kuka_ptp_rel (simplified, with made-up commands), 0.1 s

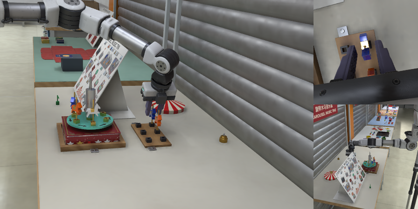R joints -19 94 115 63 93 87 44, 871 -16 68, -1 43 -90, 100 2 0, 32. Torso joints 678. Base. Camera 496 -1214 509, 29 90 -31, 96 -28 7

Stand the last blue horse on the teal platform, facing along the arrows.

PTP_REL {A1 0.09, A2 -0.17, A3 0.08, A4 -0.16, A5 0.07, A6 -0.12, A7 0.00}
